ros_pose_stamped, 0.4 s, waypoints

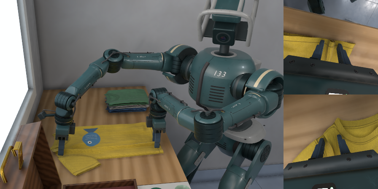R 635 -267 15, 13 -7 -99, -51 -86 -1, 37. L 300 -82 15, 2 -1 -100, 52 85 0, 37. Base. Camera 1071 750 716, -58 -71 -40, -78 63 2
right_pose: {position: {x: 0.6349, y: -0.2666, z: 0.0153}, orientation: {x: 0.962, y: -0.262, z: 0.070, w: 0.016}}
right_gripper: {position: 0.0369}
left_pose: {position: {x: 0.3004, y: -0.0823, z: 0.0146}, orientation: {x: 0.271, y: 0.963, z: -0.003, w: 0.010}}
left_gripper: {position: 0.0373}
base: {forward: 0.0000, left: 0.0000, turn_left: 0.000}

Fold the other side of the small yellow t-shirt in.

right_pose: {position: {x: 0.6326, y: -0.2725, z: 0.0093}, orientation: {x: 0.964, y: -0.259, z: 0.064, w: 0.015}}
right_gripper: {position: 0.0321}
left_pose: {position: {x: 0.2994, y: -0.0867, z: 0.0106}, orientation: {x: 0.270, y: 0.963, z: -0.004, w: 0.003}}
left_gripper: {position: 0.0312}
base: {forward: 0.0000, left: 0.0001, turn_left: 0.000}
